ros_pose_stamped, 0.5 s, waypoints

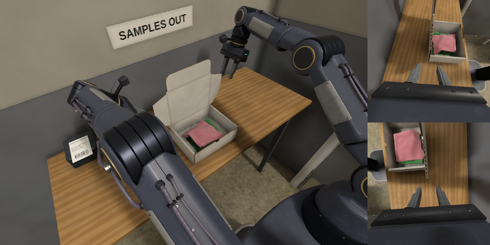R 654 -284 211, 0 29 -96, 100 0 0, 38. L 653 130 192, 0 -66 -75, -100 0 0, 41. Base. Camera 170 258 650, 59 -36 -73, -57 -82 -5
right_pose: {position: {x: 0.6539, y: -0.2835, z: 0.2113}, orientation: {x: -0.698, y: -0.701, z: -0.107, w: 0.104}}
right_gripper: {position: 0.0382}
left_pose: {position: {x: 0.6526, y: 0.1299, z: 0.1925}, orientation: {x: 0.661, y: -0.662, z: 0.250, w: 0.249}}
left_gripper: {position: 0.0412}
base: {forward: 0.0000, left: 0.0000, turn_left: 0.000}

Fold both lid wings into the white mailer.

right_pose: {position: {x: 0.6521, y: -0.2407, z: 0.2108}, orientation: {x: -0.698, y: -0.701, z: -0.107, w: 0.105}}
right_gripper: {position: 0.0222}
left_pose: {position: {x: 0.6516, y: 0.0880, z: 0.1923}, orientation: {x: 0.663, y: -0.662, z: 0.247, w: 0.249}}
left_gripper: {position: 0.0222}
base: {forward: 0.0001, left: 0.0000, turn_left: 0.000}
